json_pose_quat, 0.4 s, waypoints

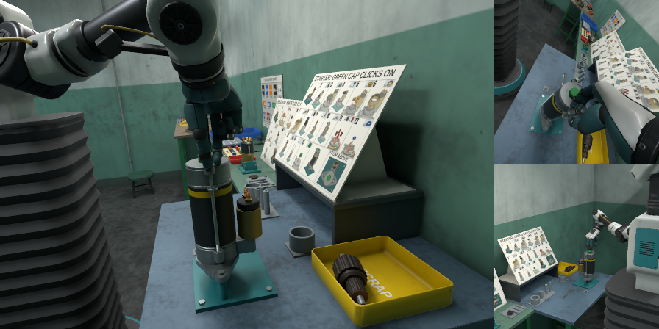R 490 -502 251, 1 1 -100, 28 96 1, 16, tips 15 31 124, 24 62 125, 6 63 126, -10 40 66, -22 39 59. Base. Camera 461 -973 361, 18 95 -25, 98 -20 -7
{"arm": {"position": [0.490, -0.502, 0.251], "rotation": [0.002, 0.140, 0.990, 0.003], "gripper": 0.016, "thumb": [0.015, 0.031, 0.124], "index": [0.024, 0.062, 0.125], "middle": [0.006, 0.063, 0.126], "ring": [-0.010, 0.040, 0.066], "little": [-0.022, 0.039, 0.059]}, "base": [0.000, 0.000, 0.000]}

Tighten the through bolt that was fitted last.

{"arm": {"position": [0.489, -0.502, 0.249], "rotation": [0.001, 0.138, 0.990, -0.002], "gripper": 0.015, "thumb": [0.015, 0.032, 0.124], "middle": [0.006, 0.061, 0.126], "ring": [-0.010, 0.040, 0.065], "little": [-0.021, 0.039, 0.058]}}
